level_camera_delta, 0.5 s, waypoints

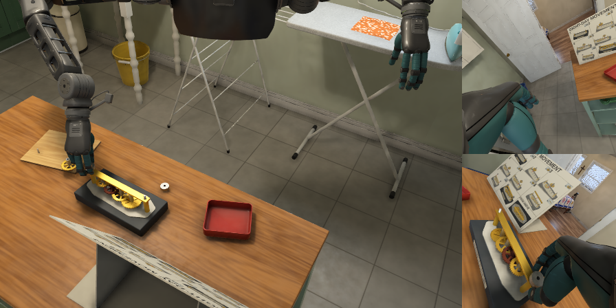R -375 802 802, 0 100 0, 6 0 -100, 28, tips 15 25 124, 24 68 125, 6 69 125, -10 43 57. L 452 528 895, 0 100 0, 3 0 100, 96, tips 15 12 123, 21 -106 124, 4 -106 125, -13 -107 122. Base. Camera 906, 2 68 73, 100 -3 0

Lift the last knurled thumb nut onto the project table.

R501501500500551499503t500498500i500502500m501501500r500498508 B500500500
